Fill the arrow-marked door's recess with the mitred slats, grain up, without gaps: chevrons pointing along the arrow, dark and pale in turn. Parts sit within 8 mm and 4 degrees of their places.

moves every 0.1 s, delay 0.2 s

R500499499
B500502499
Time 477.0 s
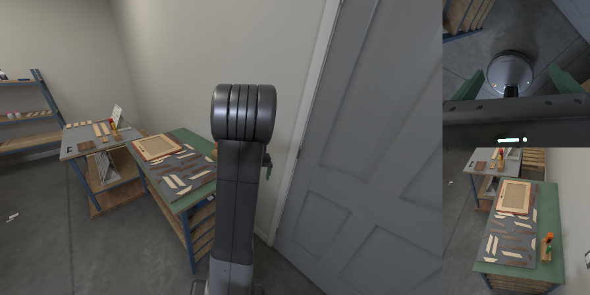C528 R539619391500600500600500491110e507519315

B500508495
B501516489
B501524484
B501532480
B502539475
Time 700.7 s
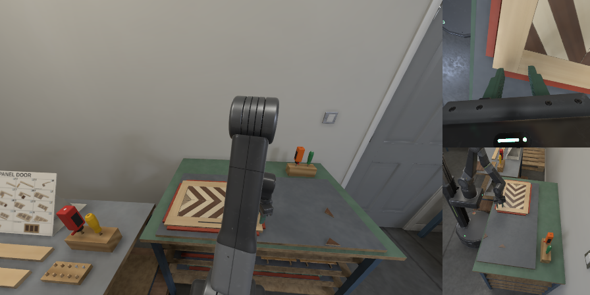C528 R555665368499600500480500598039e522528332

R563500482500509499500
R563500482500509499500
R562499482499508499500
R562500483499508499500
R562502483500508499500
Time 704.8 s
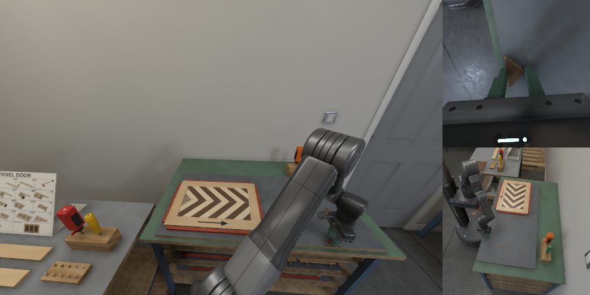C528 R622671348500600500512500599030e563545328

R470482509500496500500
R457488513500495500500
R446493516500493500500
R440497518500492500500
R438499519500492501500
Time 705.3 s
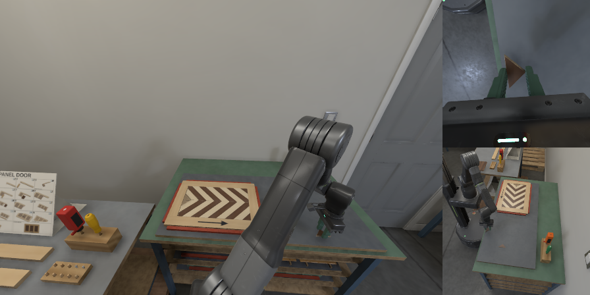C528 R602665355501600499502501600030e549536328

R437499519500492501500
R437499518501492501500
R437499519501492500500
R437500519500492501500
R437500519500491501500
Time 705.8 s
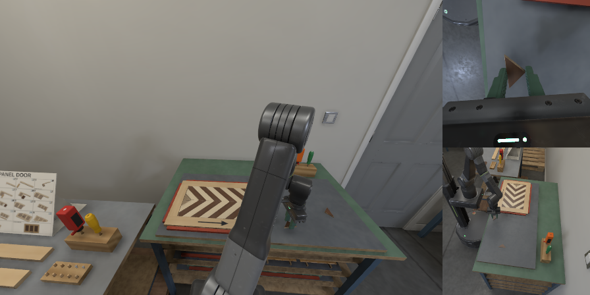C528 R572664365501600500489500599030e530530331

R437499519501491501500
R437499519501492501500
R437500519500492501500
R437500520500492500500
R437499520500492501500
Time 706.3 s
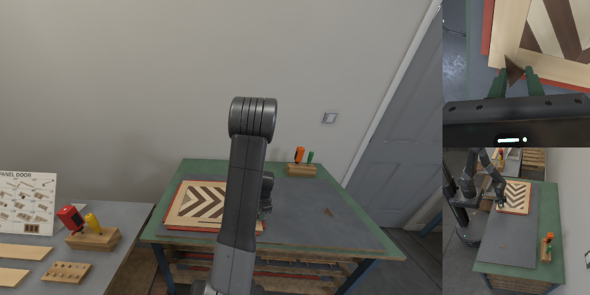C528 R535665377501600499471501596030e512527334

R437499520501492501500
R438499520501492501500
R437500520500492501500
R437500519500492501500
R437500520500491501500
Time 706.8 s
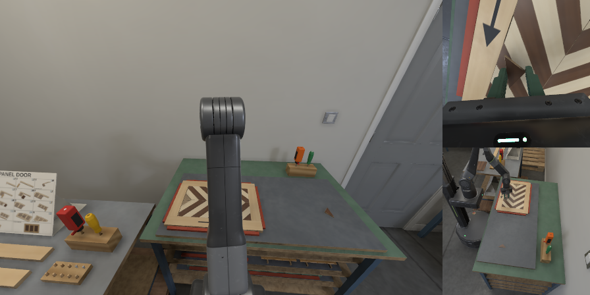C528 R506665387501600500459501591030e495528337

R438499520500491501500
R438499520500492501500
R437500520501492501500
R437503520500492501500
R442505519500492501500
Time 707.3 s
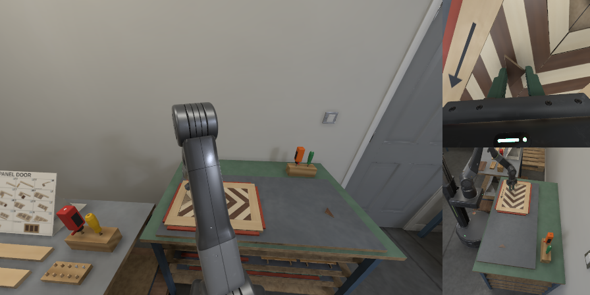C528 R472665398501600500445500584030e478533341

R450505516500493501500
R461504512500495501500
R474503508500497501500
R487502505
R496500501501499500500
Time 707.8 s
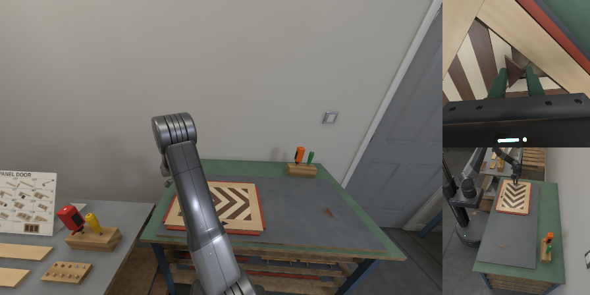C528 R448668406500600499436501577030e466541345

hold
hold
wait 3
R502499499
R503499499
hold
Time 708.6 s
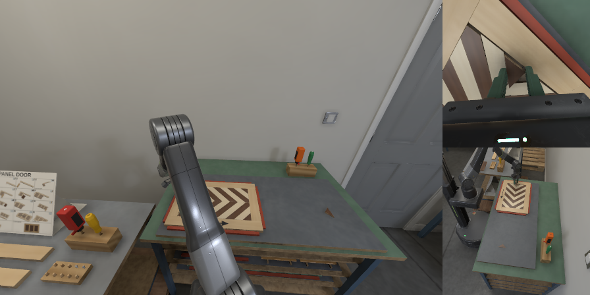C528 R447668406500600500435500576030e465541346

hold
hold
R501504499
R501508498
R501509499
R501506499
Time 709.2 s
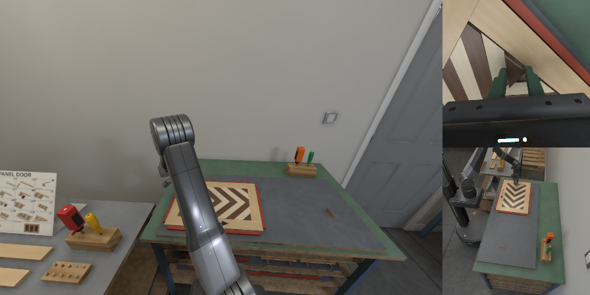C528 R448669406500600500435500576030e465542347

R502503499
R503500498
hold
R502500498
hold
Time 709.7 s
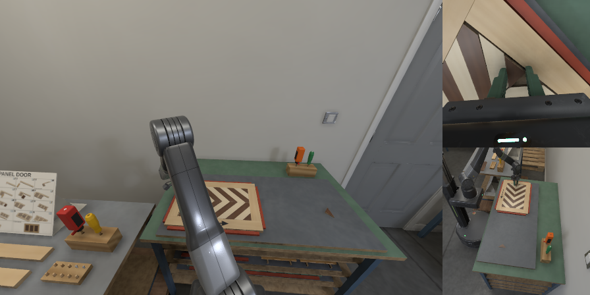C528 R448671406500600500435500576030e465543347

hold
R502500498500501500510
R502500498500501500509
hold
R501500499500500500500
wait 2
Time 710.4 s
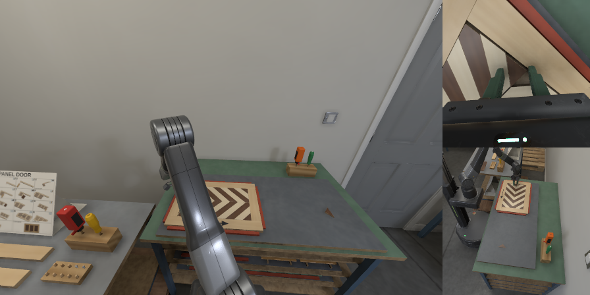C528 R449671406500600500436500577039e465543347

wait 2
R507494499500502500500
R516488498500505500500
R530485497500510500500
R543487495500514500500
R554490495500518500500
R562493494500521500500
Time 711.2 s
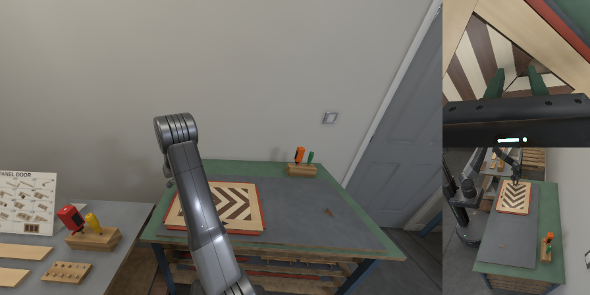C528 R460666405500600500447500585039e472538345

R566496494500522500500
R567498493500522499500
R566499493500523499500
R565500494500523499500
R566500494500522500500
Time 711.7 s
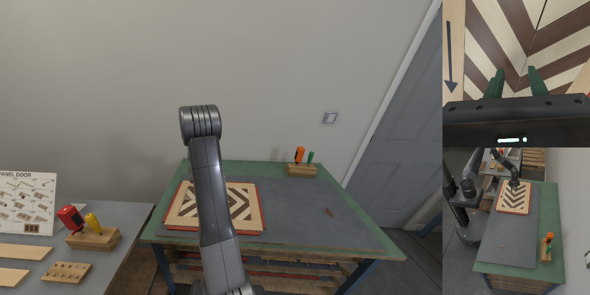C528 R491665401500600500480500598039e490533344

R566499494500522500500
R566499493500522499500
R566499494500522499500
R566500494500522499500
R566500494500522499500
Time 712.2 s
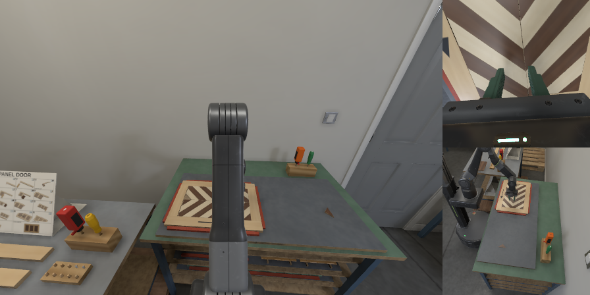C528 R529665397499600500526500596039e508533345

R565499494500522499500
R565499494500522499500
R566499494500522499500
R566500495500522499500
R565500494500522499500
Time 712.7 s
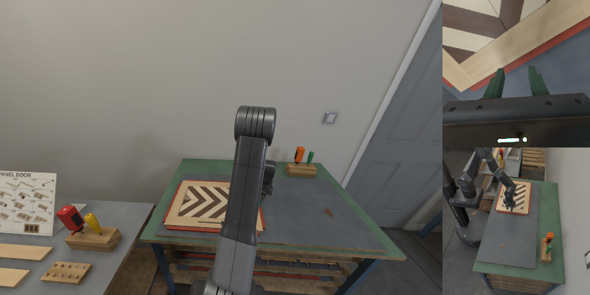C528 R565665394499600500563500578039e527537345

R565500494500522499500
R565499494500523500500
R565499494500523500500
R565499494500522499500
R564500494500522499500
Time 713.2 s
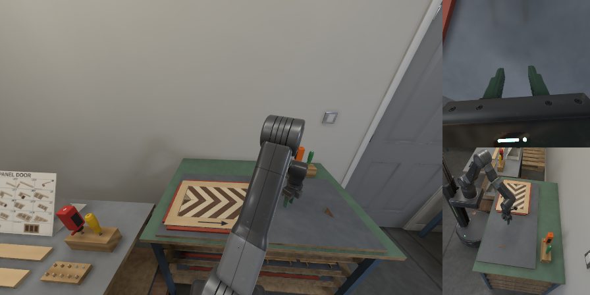C528 R600665390499600500589501545039e546545345

R564501494500522499500
R563503494500521499500
R556504495500519499500
R546505495500516500500
R532504497500512500500
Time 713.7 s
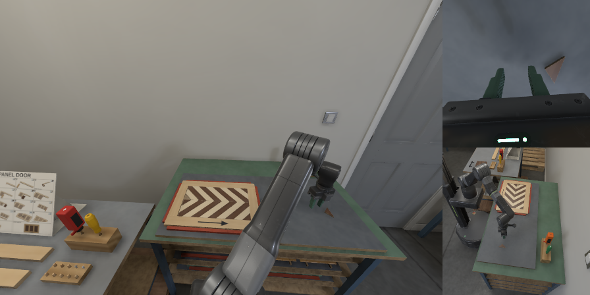C528 R633666387500600500600500507039e565560345

R520502497500507499500
R509500499500503499500
hold
hold
hold
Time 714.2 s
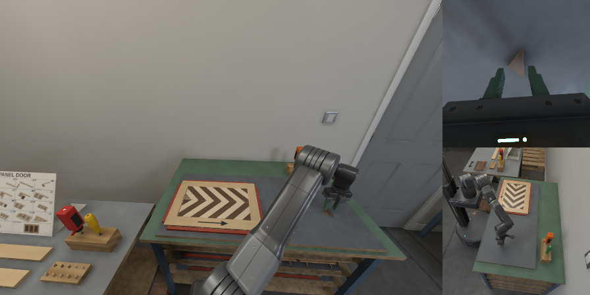C528 R644668386500600500600500494039e571567345

hold
hold
R498499499
R497499499
R497499499
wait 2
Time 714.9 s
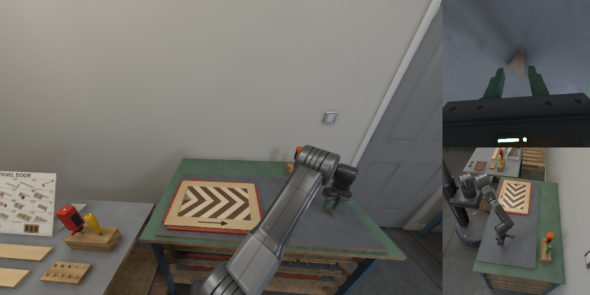C528 R643668386500600500600500495039e571567345

R499507499
R499514499
R499515499
R499511500
R499506499
R499503499
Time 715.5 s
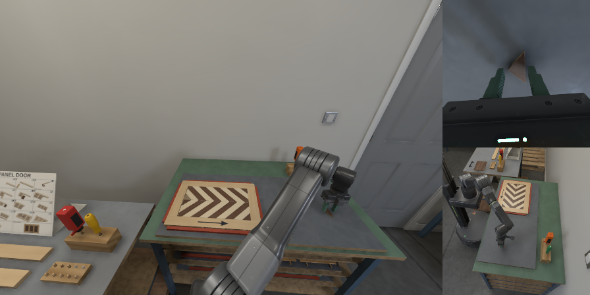C528 R643673386500600500600500495039e572570347

hold
hold
hold
R499499499500500500461
hold
hold
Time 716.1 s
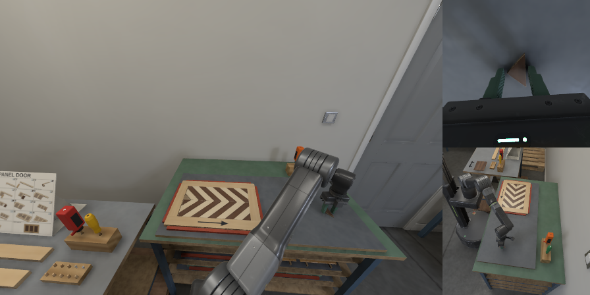C528 R643675386500600500600500495035e572570347

hold
R499494499
R499485499
R493479500
R483478502500499500500
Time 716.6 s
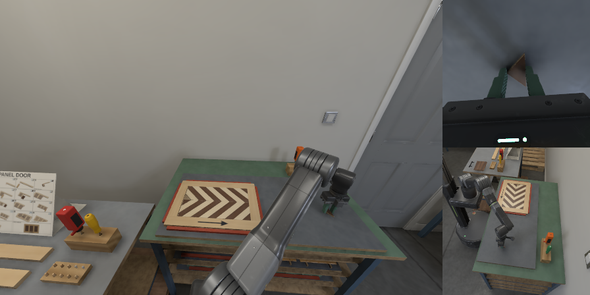C528 R643671385500600500600500494030e572569346

R469482503500497500500
R456487505500495500500
R445492505500494500500
R438496506500493500500
R435498507500493500500
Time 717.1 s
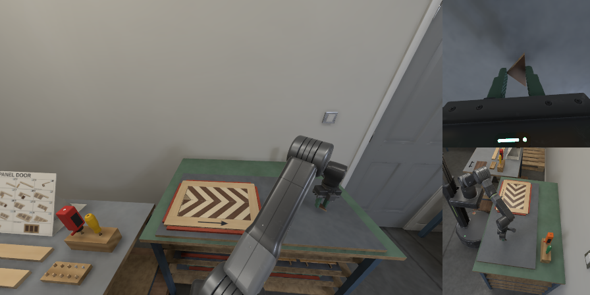C528 R625665388500600500600500501030e560555345

R435499507500493500500
R435499506500493501500
R435499506500493501500
R435499507500493500500
R435499507500493500500
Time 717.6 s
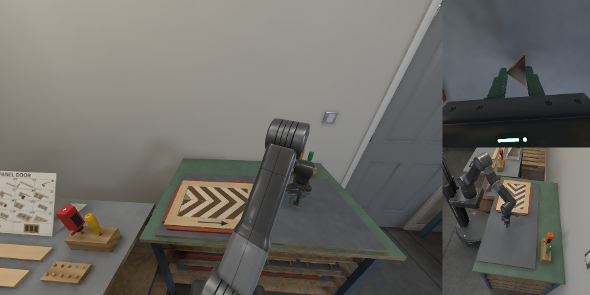C528 R591664393500600500599500514030e541543346

R435499506500493501500
R435499506500493501500
R435499507500492501500
R435499507500492501500
R436499507501493500500
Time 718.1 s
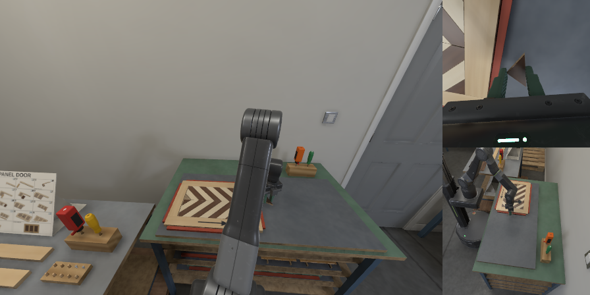C528 R556664397500600499596500528030e522536347

R436500507501493500500
R435500507500493501500
R435499506500493501500
R436499507500493501500
R436499507500493501500
